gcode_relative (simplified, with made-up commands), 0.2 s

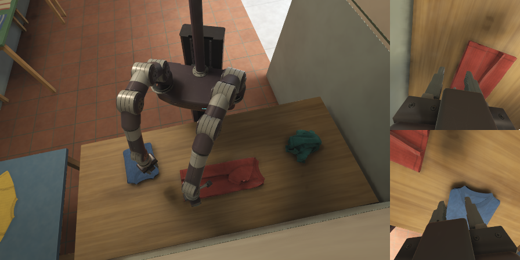R 479 -173 947, 2 3 -100, 84 -54 0, 43. L 589 98 954, 7 2 -100, -86 -51 -7, 46. Base. Camera 714 211 2073, -41 -16 -90, -22 97 -7

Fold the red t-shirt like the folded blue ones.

T1 G91 G1 X-5.2 Y13.0 Z-6.4 A0.1 B-0.6 C-2.7 S43.3
T2 G91 G1 X-1.1 Y-4.2 Z-5.7 A-0.5 B-0.1 C7.3 S46.0
